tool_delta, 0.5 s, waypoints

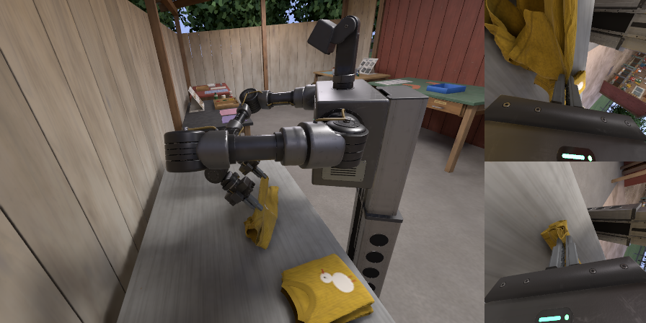R 55 601 995, 67 72 -18, 70 -69 -19, 4. L 12 536 668, 66 73 -18, 70 -69 -19, 5. Base. Camera 680, -4 45 89, 100 9 0

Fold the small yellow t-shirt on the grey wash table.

R499504502491500500496 L500513506489500500495 B500500500
